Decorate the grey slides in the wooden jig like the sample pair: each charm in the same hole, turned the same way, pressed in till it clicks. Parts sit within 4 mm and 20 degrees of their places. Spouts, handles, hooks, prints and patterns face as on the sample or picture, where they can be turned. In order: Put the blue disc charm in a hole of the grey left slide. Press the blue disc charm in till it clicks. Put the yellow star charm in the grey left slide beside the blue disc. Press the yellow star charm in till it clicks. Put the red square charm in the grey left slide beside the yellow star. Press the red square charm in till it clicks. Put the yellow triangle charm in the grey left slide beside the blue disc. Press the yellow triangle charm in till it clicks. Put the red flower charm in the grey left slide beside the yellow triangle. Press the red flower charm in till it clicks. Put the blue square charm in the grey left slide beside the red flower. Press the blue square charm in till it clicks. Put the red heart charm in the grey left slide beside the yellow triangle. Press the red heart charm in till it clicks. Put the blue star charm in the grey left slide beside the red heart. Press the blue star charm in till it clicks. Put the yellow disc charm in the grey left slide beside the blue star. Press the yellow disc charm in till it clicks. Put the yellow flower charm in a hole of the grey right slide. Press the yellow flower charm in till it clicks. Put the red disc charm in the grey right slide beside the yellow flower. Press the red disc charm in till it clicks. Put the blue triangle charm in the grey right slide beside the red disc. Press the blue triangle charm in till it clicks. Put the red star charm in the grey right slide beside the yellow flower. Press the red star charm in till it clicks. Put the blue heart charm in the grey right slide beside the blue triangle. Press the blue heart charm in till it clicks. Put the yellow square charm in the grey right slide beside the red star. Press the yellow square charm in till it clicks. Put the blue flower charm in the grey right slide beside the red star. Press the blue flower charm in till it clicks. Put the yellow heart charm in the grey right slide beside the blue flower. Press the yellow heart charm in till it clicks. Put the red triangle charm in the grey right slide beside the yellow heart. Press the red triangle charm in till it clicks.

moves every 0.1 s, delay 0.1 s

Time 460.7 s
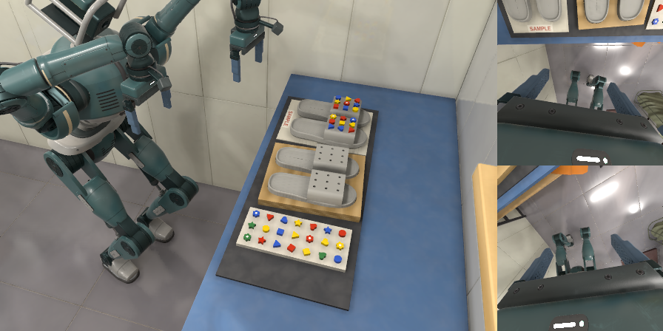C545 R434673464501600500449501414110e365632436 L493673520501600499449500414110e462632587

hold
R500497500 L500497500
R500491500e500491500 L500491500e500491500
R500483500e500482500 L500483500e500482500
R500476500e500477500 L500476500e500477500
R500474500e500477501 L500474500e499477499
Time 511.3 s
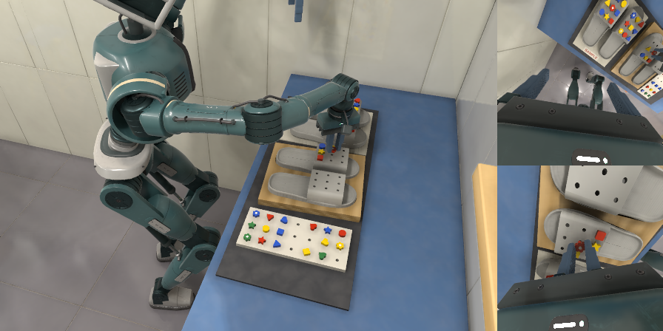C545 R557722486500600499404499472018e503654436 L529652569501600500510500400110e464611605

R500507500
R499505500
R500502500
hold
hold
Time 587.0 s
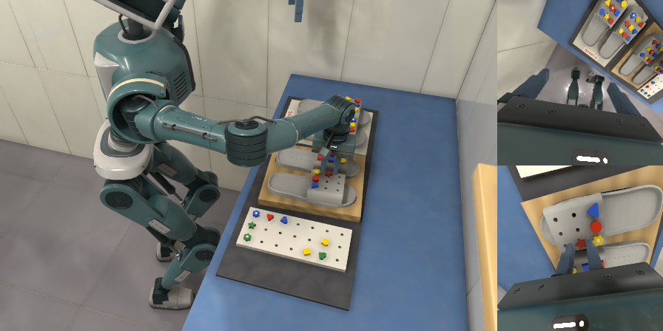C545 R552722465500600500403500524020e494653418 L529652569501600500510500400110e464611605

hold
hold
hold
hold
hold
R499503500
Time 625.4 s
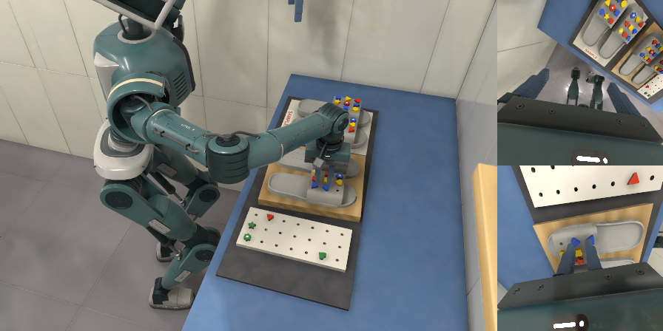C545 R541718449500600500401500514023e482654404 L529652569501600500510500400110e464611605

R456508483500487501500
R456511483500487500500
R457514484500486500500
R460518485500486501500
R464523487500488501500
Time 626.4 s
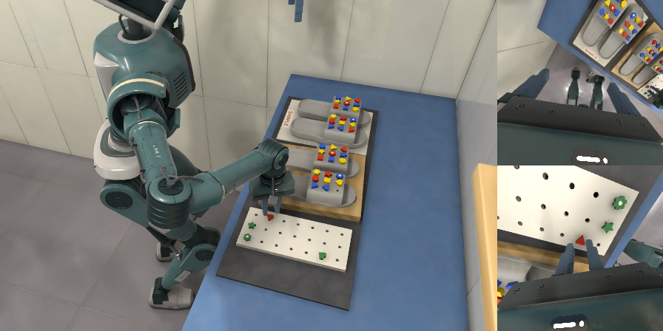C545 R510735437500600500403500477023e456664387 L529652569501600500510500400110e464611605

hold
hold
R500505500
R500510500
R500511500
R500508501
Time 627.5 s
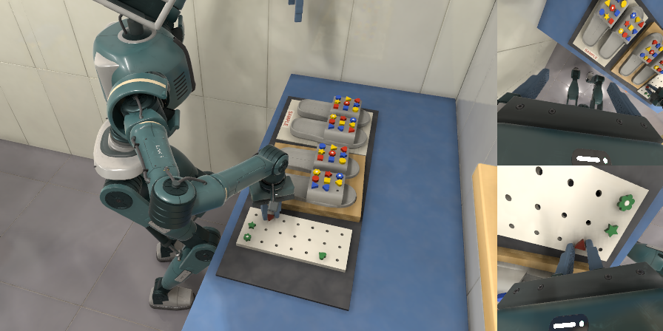C545 R510740438500600500403500477023e458665388 L529652569501600500510500400110e464611605

R500500500500500500495
hold
R500499500500500500495
R500493500
R501484500500501500500
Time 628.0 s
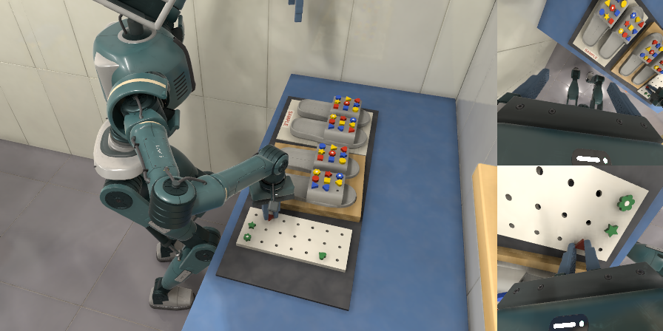C545 R510739438500600500403500477017e457665387 L529652569501600500510500400110e464611605

R506472501500504500500
R513464503500507501500e507488503
R527463506500511501500e520482509
R540468509500513500500e532482516
R549475512500513500500
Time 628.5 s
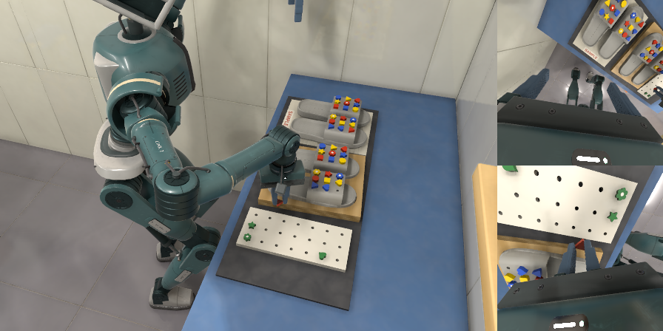C545 R520722440500600500400500492017e464658391 L529652569501600500510500400110e464611605

R552483513500513500500
R554490513499514500500
R555494514499514499500
R550499513500512499500
R543503510500510499500
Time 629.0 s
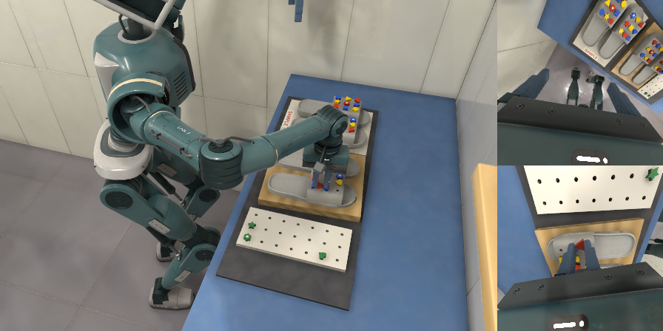C545 R548716447499600500401499515017e485654407 L529652569501600500510500400110e464611605

R530506506500508499500e519498522
R518507504500505499500e512500514
R508504501500503499500
hold
hold
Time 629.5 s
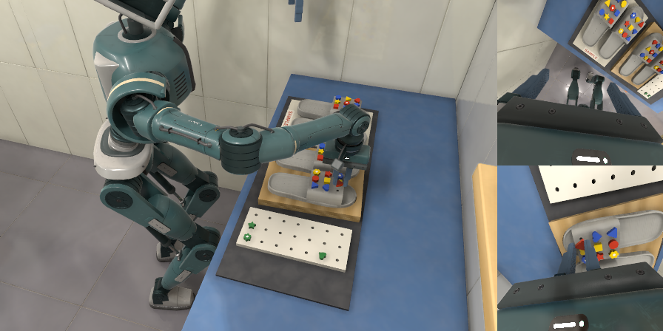C545 R557718450500600500403500524017e491654414 L529652569501600500510500400110e464611605

hold
R500507500
R500514500
R500515500
R500510500
R500507500
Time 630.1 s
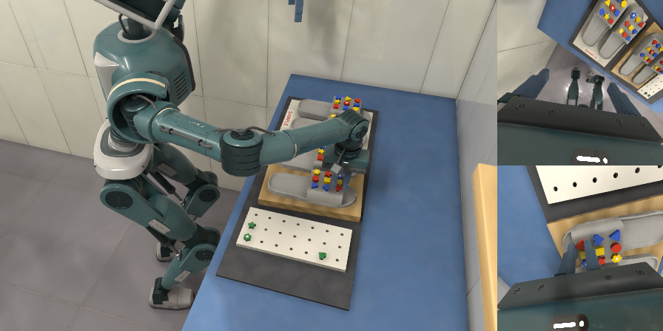C545 R557723449500600500403500524017e492656414 L529652569501600500510500400110e464611605

R500506500
hold
hold
R500502499500500500510
R500502499500500500504
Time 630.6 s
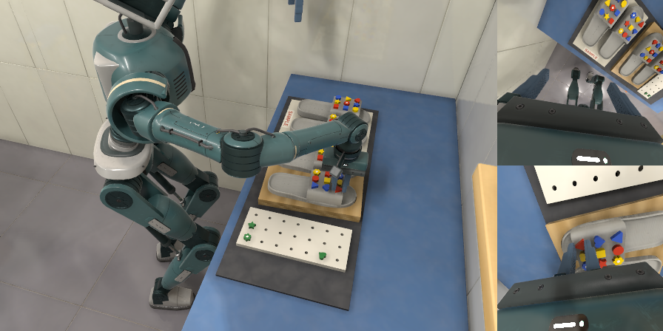C545 R557724450500600500403500524020e492657414 L529652569501600500510500400110e464611605

hold
hold
R500498501
R500494500
R499492500
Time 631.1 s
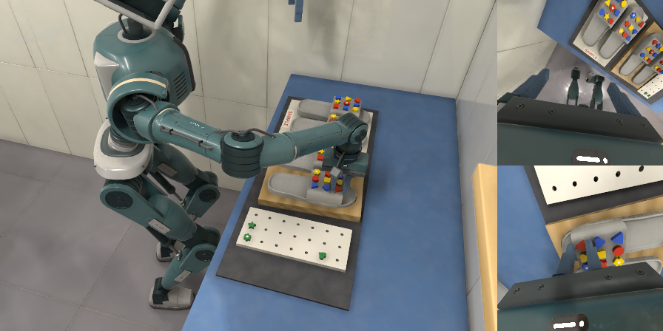C545 R557724449500600500403500524021e492657414 L529652569501600500510500400110e464611605

R498494500
hold
hold
R500500500500500500479
hold
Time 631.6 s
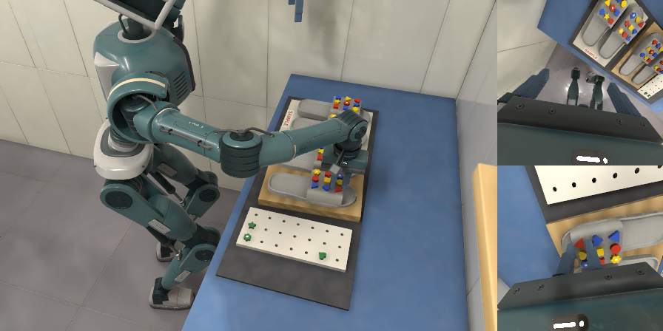C545 R556722449500600500403500524018e491656413 L529652569501600500510500400110e464611605

hold
hold
hold
R500503500
R499507500
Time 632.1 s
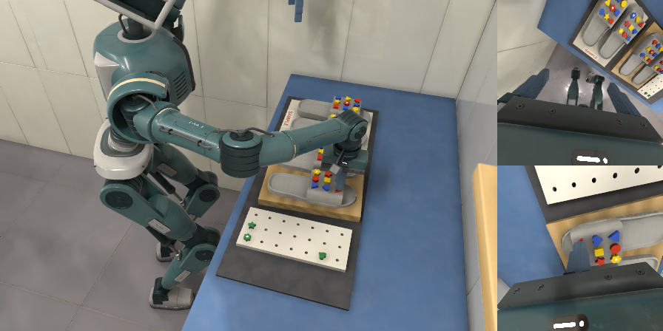C545 R556723450500600500403500524000e491656413 L529652569501600500510500400110e464611605

R499510500
R500511500
R500515500
R499519500
R499522500
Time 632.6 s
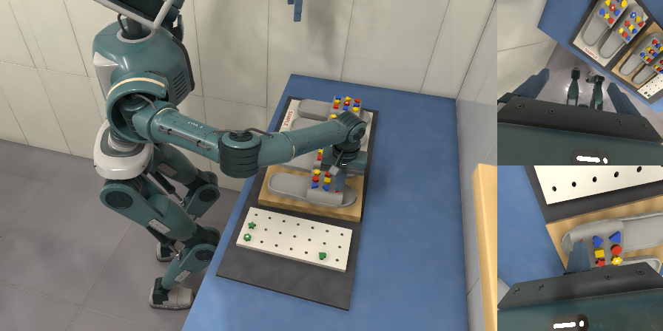C545 R556723450501600500403501524000e491657413 L528652570501600500510500400110e464611605

R499524500
hold
hold
hold
R499514500
R499503500
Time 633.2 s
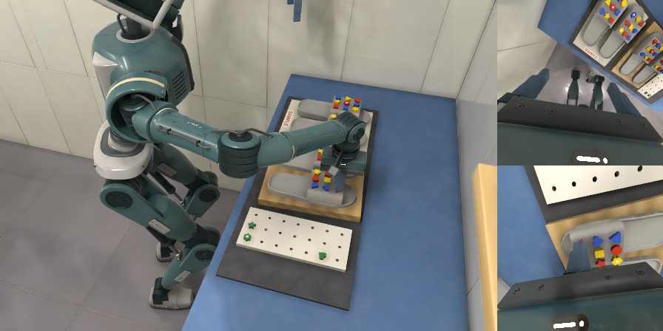C545 R556724450501600500403501524000e491657413 L528652570501600500510500400110e464611605

R497484499
R493465498500500500540
R483452496500500500540e485478488
R472455493500500500540
R465461490500500500540
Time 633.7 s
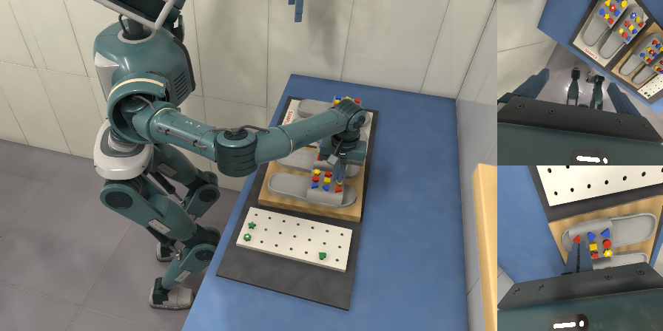C545 R551709448500600500403500524011e485650408 L529652570501600500510500400110e464611605

R461465489500500500535
R460470489
R463476490
R471483492
R480489495
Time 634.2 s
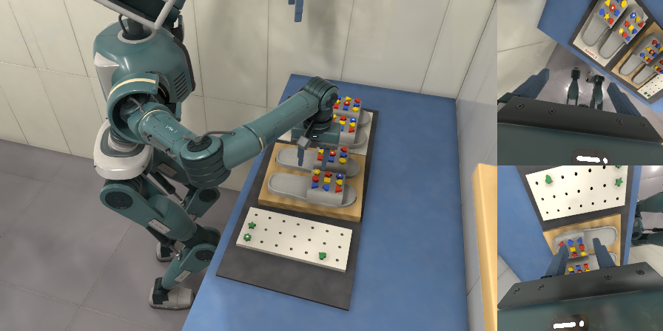C545 R532693443501600500403501524051e471648397 L529652569501600500510500400110e464611605

R490495497
hold
R500500500
hold
hold
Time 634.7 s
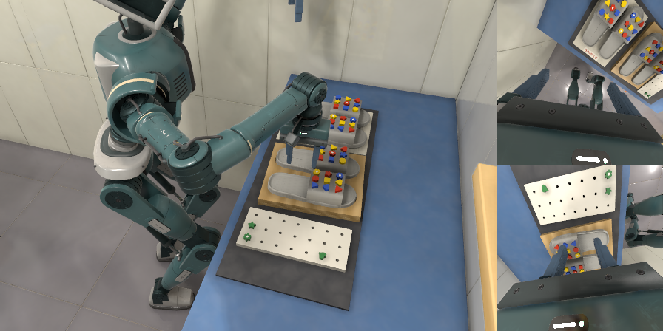C545 R528691442500600500403500524051e470649396 L529652569501600500510500400110e464611605

hold
hold
hold
hold
hold
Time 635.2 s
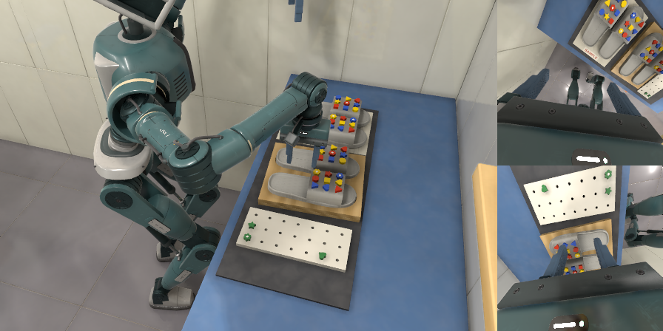C545 R528691442500600500403500524051e470649396 L529652569501600500510500400110e464611605

done
